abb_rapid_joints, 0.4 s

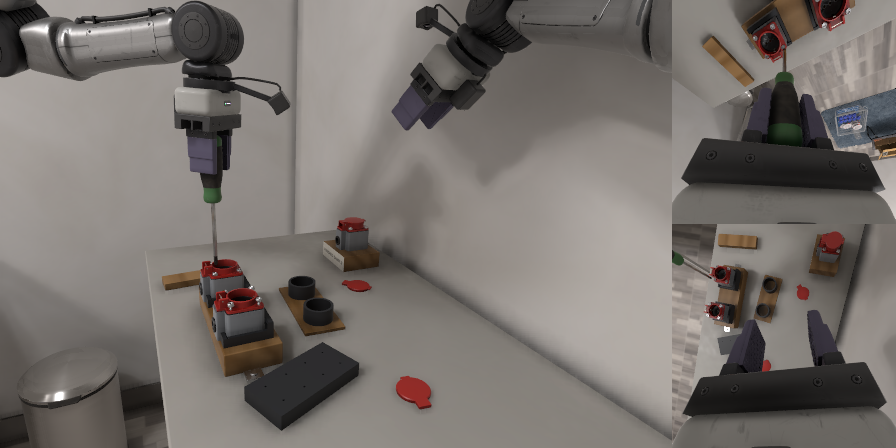R joints -19 37 -16 132 50 -62 -34, 294 -176 346, 29 60 -74, 91 -42 1, 50. L joints 15 34 -81 128 20 -99 0, 168 100 266, -1 4 -100, -100 -10 0, 29. Torso joints 691. Base. Camera -353 -271 372, 91 30 -30, 33 -94 4
T_ROB_R: MoveAbsJ [-19.2,37.4,-15.8,132.0,49.7,-62.5,-33.9], vmax, fine, tool0;
T_ROB_R: g_MoveTo 49.8;
T_ROB_L: MoveAbsJ [14.8,33.9,-81.5,128.3,19.6,-98.5,0.4], vmax, fine, tool0;
T_ROB_L: g_MoveTo 28.8;
Set_torso [691.0];
Set_base [0.0,0.0,0.0];

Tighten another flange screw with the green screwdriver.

T_ROB_L: MoveAbsJ [-1.5,27.6,-67.3,128.1,10.5,-103.3,41.3], vmax, fine, tool0;
T_ROB_L: g_MoveTo 0.0;
Set_base [-0.1,-0.2,0.0];
